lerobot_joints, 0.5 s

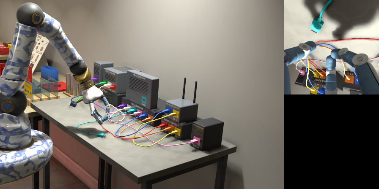R joints 37 8 46 134 -56 39 15, 438 -62 65, 30 -39 -87, 80 60 0, 19, tips 0 -39 147, 7 3 146, -6 2 144. Torso joints 415. Base. Camera -424 -1419 653, 59 75 -28, 80 -60 6
{"j1.pos": 37.1, "j2.pos": 7.6, "j3.pos": 46.2, "j4.pos": 134.4, "j5.pos": -55.6, "j6.pos": 38.6, "j7.pos": 15.4, "grip.pos": 14, "thumb_x.pos": 0.0, "thumb_y.pos": -39.2, "thumb_z.pos": 146.6, "index_x.pos": 7.1, "index_y.pos": 2.9, "index_z.pos": 145.7, "middle_x.pos": -5.9, "middle_y.pos": 1.9, "middle_z.pos": 144.5, "t1.pos": 415.0, "forward.pos": 0.0, "left.pos": 0.0, "turn_left.pos": 0.0}

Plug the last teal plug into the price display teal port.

{"j1.pos": 34.8, "j2.pos": 10.8, "j3.pos": 42.7, "j4.pos": 137.1, "j5.pos": -59.4, "j6.pos": 42.5, "j7.pos": 31.3, "grip.pos": 11, "thumb_x.pos": 0.0, "thumb_y.pos": -39.3, "thumb_z.pos": 146.6, "index_x.pos": 4.0, "index_y.pos": 1.9, "index_z.pos": 143.6, "middle_x.pos": -3.9, "middle_y.pos": 2.1, "middle_z.pos": 143.6, "t1.pos": 415.0, "forward.pos": 0.0, "left.pos": -0.1, "turn_left.pos": 0.0}
